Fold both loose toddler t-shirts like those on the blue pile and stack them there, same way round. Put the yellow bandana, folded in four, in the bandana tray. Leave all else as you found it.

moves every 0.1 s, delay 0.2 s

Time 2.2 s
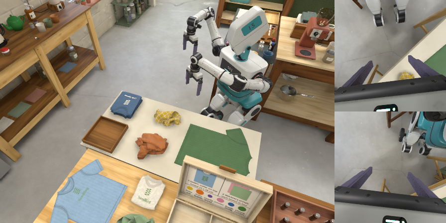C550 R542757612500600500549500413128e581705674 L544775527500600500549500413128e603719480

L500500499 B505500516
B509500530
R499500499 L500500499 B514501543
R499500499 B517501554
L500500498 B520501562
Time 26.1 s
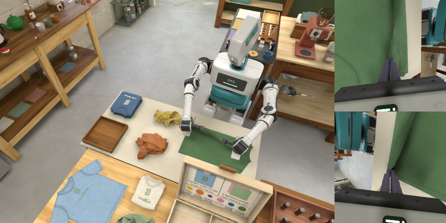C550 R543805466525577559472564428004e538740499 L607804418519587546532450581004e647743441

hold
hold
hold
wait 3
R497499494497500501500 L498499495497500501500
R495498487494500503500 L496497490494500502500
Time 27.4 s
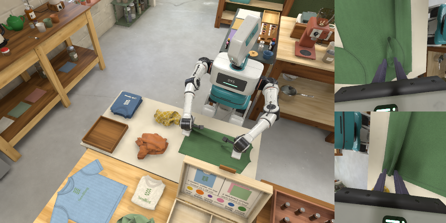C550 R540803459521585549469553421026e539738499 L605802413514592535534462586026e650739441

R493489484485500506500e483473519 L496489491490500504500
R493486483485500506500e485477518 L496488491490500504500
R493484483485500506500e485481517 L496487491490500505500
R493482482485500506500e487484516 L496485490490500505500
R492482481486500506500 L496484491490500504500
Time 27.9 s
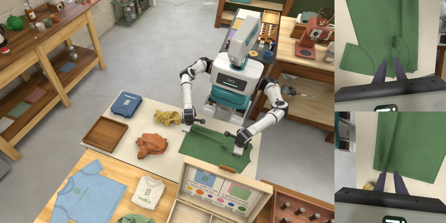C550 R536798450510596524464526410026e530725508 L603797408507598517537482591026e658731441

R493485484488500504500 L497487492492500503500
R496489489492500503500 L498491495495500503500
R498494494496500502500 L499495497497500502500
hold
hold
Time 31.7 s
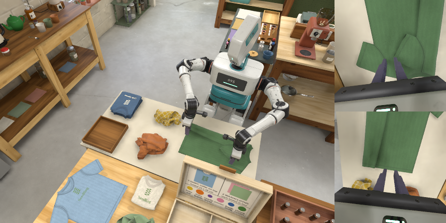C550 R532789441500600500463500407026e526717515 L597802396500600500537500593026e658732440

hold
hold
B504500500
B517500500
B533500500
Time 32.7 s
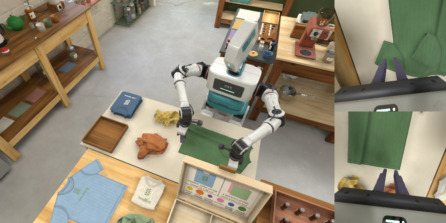C550 R523789424500600500463500407026e518717501 L588800378500600500537500593026e649732426

hold
hold
hold
hold
R500500500
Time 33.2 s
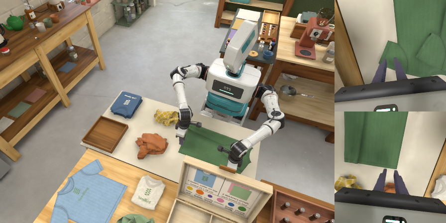C550 R522789422500600500463500407026e516717497 L587800376500600500537500593026e647732422

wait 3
R500505499500500500508 L500502497500500500508
R500511498 L500504494
R501519496 L501507492
R501523495 L501508490
R501525495500501500500 L501508488
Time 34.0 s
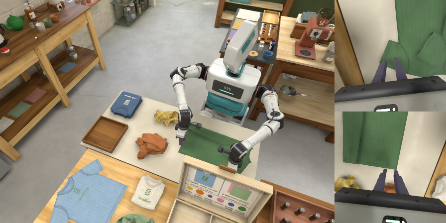C550 R522791422500600500463500407026e516718496 L586801375500600500537500593026e646733422

R500524495e495517495 L500508488
R500520496 L500507490
R500514497 L501505493
R501506499 L501502497
hold
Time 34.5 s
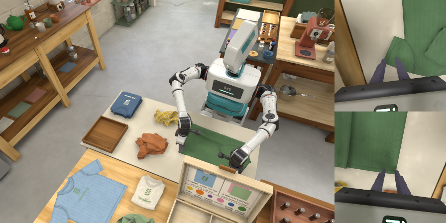C550 R522804419500600501462501407034e514726493 L587805369500600500537500593034e641738422

R500500500
hold
R500501500 L500501500
R500505500 L500504500
R500509500 L500508500
R500510500 L500511499
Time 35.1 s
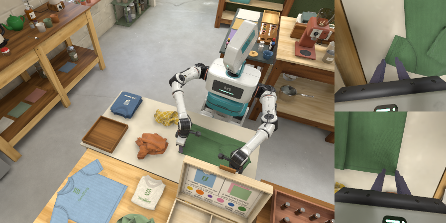C550 R522806419500600500462500407034e514726492 L587806368500600500537500593034e640738422

R500509500 L500510499
R500506500 L500506500
hold
hold
hold
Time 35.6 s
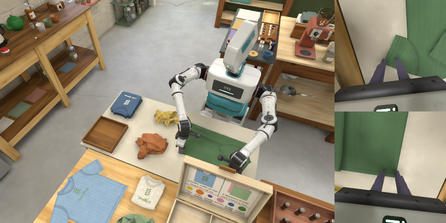C550 R523810419500600500462500407034e514728492 L587810368500600500537500593034e640740422

R500502500500500500497 L500502500500501499497
hold
hold
R500502500500500500496 L500502500501500500497
hold
R500502500500500500497 L500502500500500500497
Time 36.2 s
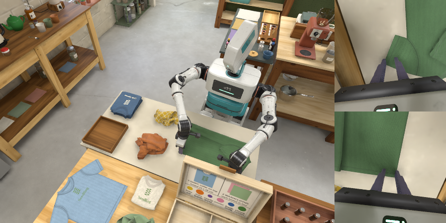C550 R523810419500600500462500407033e514728492 L587810368500600500538500592031e640740422

hold
R499502499500500500497 L500502500500500500497
hold
R500502500500500500497 L500502500500500500497
R500502500
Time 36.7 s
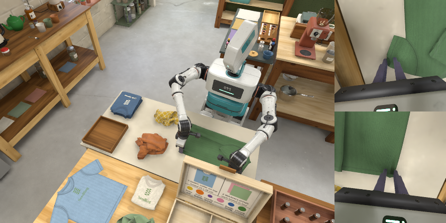C550 R523810419500600500462500407024e514728492 L587810368500600500538500593022e640740422

R500502500500500500497 L500502500500500500497
hold
R500502500500500500497 L500502499500500499497
hold
R500502499500500500497 L500502500501500500497
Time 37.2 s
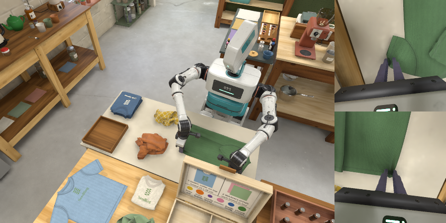C550 R523810419500600500462500407018e514728492 L587810368500600500538501593017e641740422

hold
R500502499500500500497 L500502500500500500497
hold
R500502500499500500497 L500502500500500500497
hold
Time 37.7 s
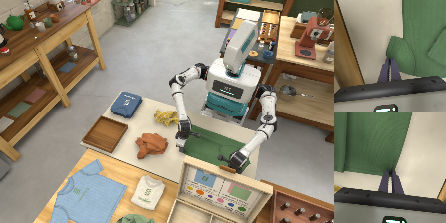C550 R523810419500600500462500407010e514728492 L587810368500600500538500593007e640740422

R499502500500500500500
hold
R500502500
L500502499500500500508
hold
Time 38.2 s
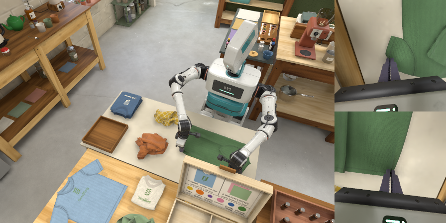C550 R523810419500600500462500408005e514728492 L587810368500600500538500593004e640740422

L500502500
hold
hold
L500502500500500499508
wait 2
R500500500500500500497 L500497501
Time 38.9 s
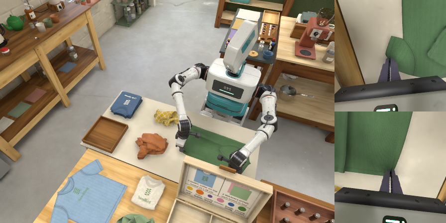C550 R523810419500600500462500408005e514728492 L587810368500600500538500593005e640740422

R500497500 L501491502499500501500
R500493501499500501500 L502483503498500501500
R501489503498500501507 L503478505498500501500
R501489504497500501500 L503477508498500501500
R501490503497500501507 L503478510497500502500
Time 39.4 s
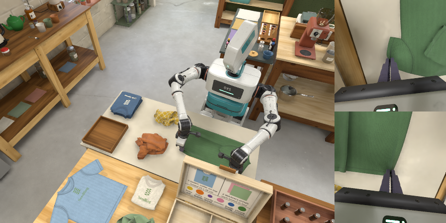C550 R523808419499600499462499408004e513727493 L588805369499600498538503593005e643737421

R502490504497499501507 L504478511497500502500
R502490505497500501500 L505479511497500502500
R502491505496500502500 L505480512496500502500
R502492505495500502500 L506482513495500501500
R502493506494500502500 L507483515495500501500
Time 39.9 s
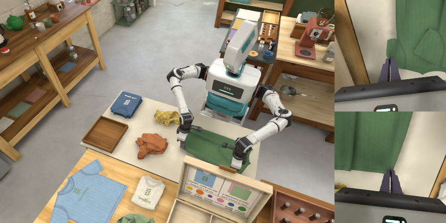C550 R523803421497600493462493408005e511721498 L590794374496600492538509592005e654728422

R503494507494500502500 L507484516496500502500e522484506
R503494507494500503500 L507487517496500503500
R503495508494500503500 L508490519495500502500
R503497509493500503500 L508493520495500502500
R503498509493500503500 L509494520495500502500
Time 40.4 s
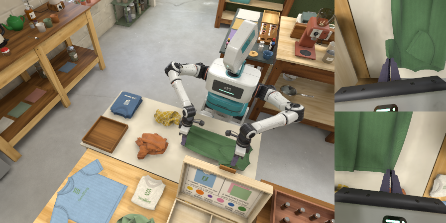C550 R525799425492598481463480409005e507715506 L593784384492598481537520591005e667720425

R504498509493500503500e494493516 L509496521495500502500
R504498509492500503500e493496515 L509497521495500502500
R504499509492500504500e493497514 L509497521495500502500
R504499509492500504500e494497513 L509498521495500502500
R503501508493500503500e494499511 L508502520496500502500
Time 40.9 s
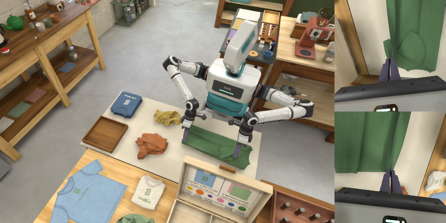C550 R527797430487593467465464414005e504710515 L598782395488595471536531588005e679716428

R503502507493500503500e494501509 L508505520496500502500
R502504507493500503500e494503507 L508508519495500502500
R503505506493500503500e494504505 L508511519495500502500
R502506506494500502500e494506503 L508513518496500502500
R502506505494500503500e494507502 L507514516496500502500
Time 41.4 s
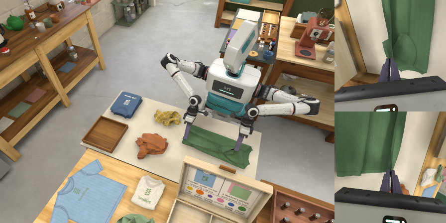C550 R529798434481587454468450420004e501710520 L603784406484591462534542584004e687715431

R502506504493500503500e494509501 L506515515496500502500
R502506504493500503500e493510500 L506517515495500501500
R501506503493500503500e493511499 L506518513495500501500
R501506503493500503500e494512497 L505519512496500502500
R501507502494500503500 L505521510496500502500
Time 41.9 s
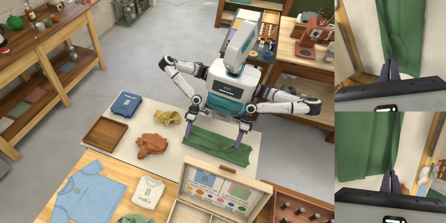C550 R530801436477579443470439427004e497714521 L606792415481587453533550580004e691716432

R501506501494500502500 L504521509496500501500
R500505501495500502500 L502517506497500501500
R500503500497500501500 L500512503
R501502500 L500506502
Le497497501
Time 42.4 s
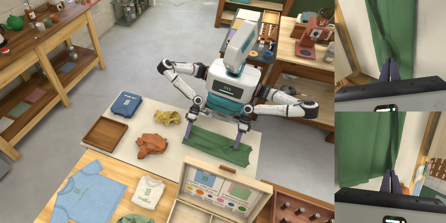C550 R530805437473571435473430434004e495719519 L608802419479583448531556576004e688719429

R500500500499500500500 L500500500499500500500
hold
hold
hold
hold
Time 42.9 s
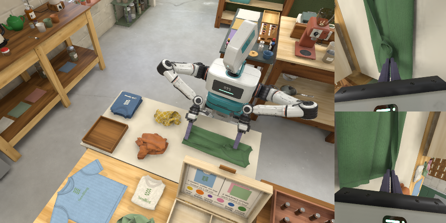C550 R530805437473570434473429435004e494720519 L608803420479582447531557576004e686719429

hold
hold
hold
hold
hold
hold
hold
hold
hold
hold
hold
hold
R500500500500500500513 L500500500500500500514
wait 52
R501500503503500499500 L502501503503500499500
R502501506507500498500 L504502507506500498500
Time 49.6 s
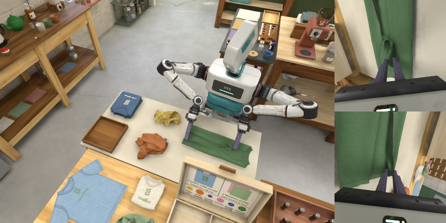C550 R530805437473571434473429435017e495720519 L608803420479582447531557576018e686719429

R504501510510500496500 L505502510509500496500
R505502513512500495500 L505503512512500495500
R505501514513500495500 L505502513513500495500
R506501514513500495500 L506501513512500495500
R507501514513500494500 L506501514512500495500
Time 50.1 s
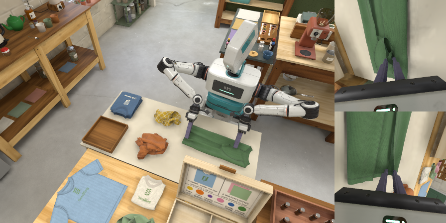C550 R532805441477580445470440426017e495717521 L610804424483589458534545583018e688719429

R506502515514500494500e503495501 L505501515512500495500
R505501513514500494500 L505501514512500495500
R505500511513500495500 L506501512511500495500
R504497509513500495500 L505497510510500496500e499498501
R502491507513500494500 L503492508508500497500
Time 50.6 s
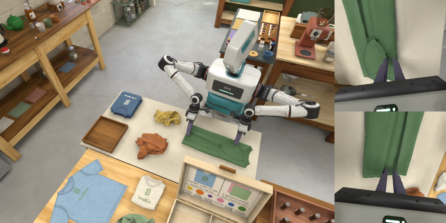C550 R534806448485592464465462414017e496714522 L612805431491597478536524590018e689720429

R502485505512501495500 L502486506506500497500
R502481504511501496500 L502481505505500498500
R502478503510500496500 L502479503505500498500
R501478503508500496500 L501480502504500498500
R500483502506500497500 L500484502503500498500
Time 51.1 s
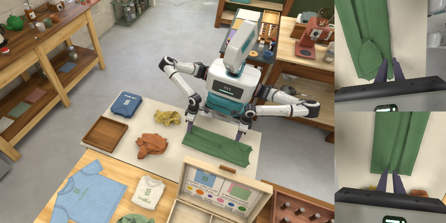C550 R536801452495599487462486408017e498715519 L614800435498600494538507592018e690718430

R501488501504500499500 L500489501502500499500
R501494501503500500500 L501495500
R500498500 L501498500
hold
hold
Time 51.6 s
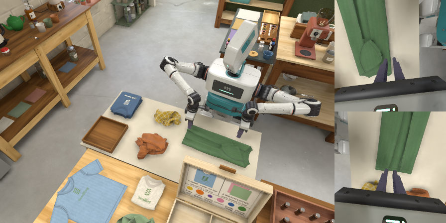C550 R537792454500600500462500407017e499714518 L615792437500600500538500593018e690717431

B500500499
B500500489
B500500473
L499500500 B500500460
R499500501 B500500459
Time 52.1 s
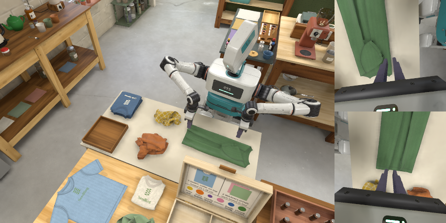C550 R536791454500600500461500408017e499714519 L614792437500600500539500592018e689717430

B500500471
B500500488
R501500499
hold
hold
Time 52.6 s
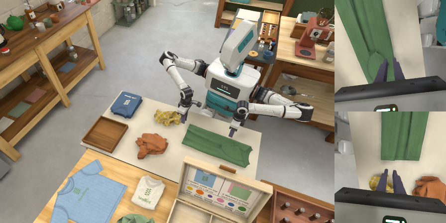C550 R527791464500600500451500413017e498714533 L603792437500600500549500587018e676717423

hold
R500499500500503500522 L495499496500496500522
R500499501499506500500 L490498492500492500500
R501499501498510500500 L484497489500488500500
R501498502498513500500 L479497486500485500500
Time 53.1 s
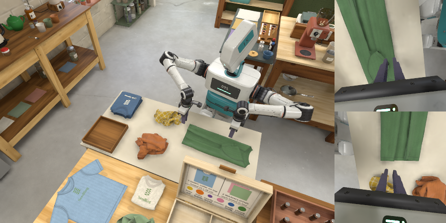C550 R527791464500600500448500414017e498714532 L602791436500600500545500589018e676717423

R501498502499514500500 L477497486501483500500
R501499502499514500500 L477497487501483500500
R502499502498514500500 L477498488500483500500
R502499502498513501500 L477498489500483500500e477493503
R502499502498513501500 L476498491500483500500
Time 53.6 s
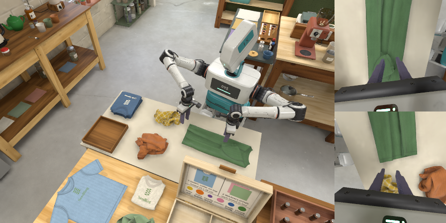C550 R528791465499600498431498428039e498712534 L591790430500600501520499598040e665715422

R502499501498514500500 L476499492500483500500
R501500502498514500500e503493504 L477500495500484500500
R502500502499514500500 L477500497500484500500
R504500502498514500500 L476500499500483500500
R505501501497515499500 L475501499500483500500
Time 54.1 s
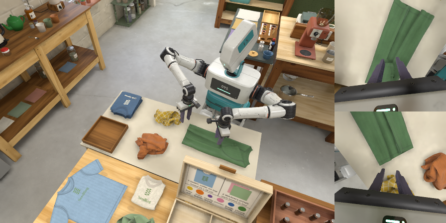C550 R529790466497600494413494451039e499709537 L577789425501600502485498599040e652712423

R505501501497515499500 L474501501500483500500
R507502501498515499500 L473502502500483499500
R509503501498516499500 L472503502500483499500
R509503501497516499500 L471504503500484500500
R509504500497515499500e508491499 L472503504500484500500
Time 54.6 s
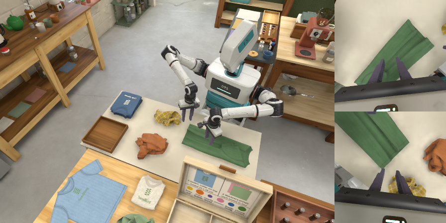C550 R532791467496600491403494475039e501706538 L565789425502600503457498590040e638712426

R510504499498515499500e509491498 L473504505500483500500
R509504499498515499500 L475504505500483500500
R508504499497516499500 L476505505500483500500
R509506498497516499500 L475507507500484499500
R509510497497515499500 L472510508500485499500
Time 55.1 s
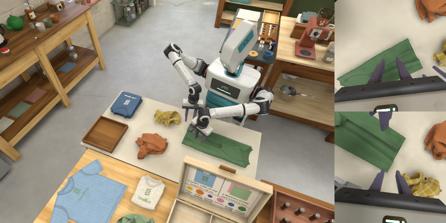C550 R537793467495599488400495504039e505702537 L550792427502600504430499572040e622715431

R509515496497515499500 L469516510500485500500
R510518496497515498500 L469521511500486500500
R508517496498512498500 L477520508499489500500
R504513497498509499500 L486515505499492500500
R502507498499505500500 L493508502500495501500
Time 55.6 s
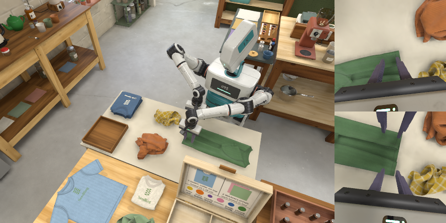C550 R542800465493598484407499536039e510700532 L533800432503600505412500547040e606724439

hold
hold
hold
R500502500 L501502500
R500504500 L501504499
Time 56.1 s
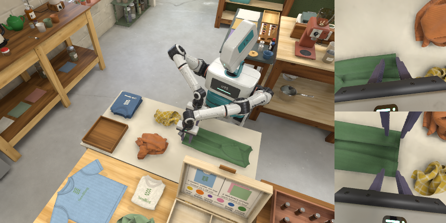C550 R543803464492598483409500542039e512699529 L530803433502600505409500541040e603727441

R500507500 L501507499
R500509500 L501509500
R500509499e503500495 L501510500
R500509499 L501510500
R500507499 L501508500
